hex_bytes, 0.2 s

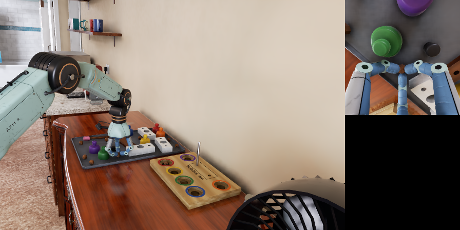R -197 505 1005, -1 100 -1, 65 1 76, 12, tips 0 -15 132, 11 7 132, -11 7 132. Base. Camera 1480, 2 30 95, 100 -6 0

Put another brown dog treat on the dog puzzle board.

7C480876D800800800FFF800800800800800800800800800800800800
